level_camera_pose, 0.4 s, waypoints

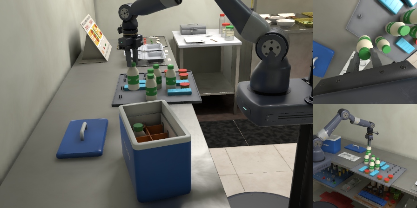R -125 427 1477, 0 100 0, 61 0 79, 31. Base. Camera 629, -2 39 92, 100 4 0
R469607619500600500561500579031 B500500500

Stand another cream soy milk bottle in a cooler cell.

R472590585500600500542500591027
